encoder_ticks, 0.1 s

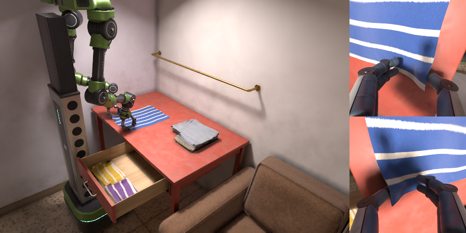R joints -25 -23 96 10 -94 25, 266 -136 807, 29 -1 -96, 96 -2 29, 36, tips 0 -27 145, 12 26 147, -12 26 147. L joints -33 -20 94 12 -93 31, 270 95 806, 30 -1 -95, -95 2 -30, 36, tips 0 27 146, 12 -26 147, -12 -26 147. Torso joints 792. Base. Camera -534 -1519 1747, 59 65 -47, 76 -65 4
1768,1788,3145,2157,974,2333,36,0,-27,145,12,26,147,-12,26,147,1671,1821,3120,2183,985,2396,36,0,27,146,12,-26,147,-12,-26,147,792,0,0,2048

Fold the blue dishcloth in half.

1764,1783,3148,2159,976,2336,37,0,-27,145,12,27,147,-12,27,147,1666,1817,3125,2185,985,2400,36,0,28,146,12,-26,147,-12,-27,147,792,0,0,2048
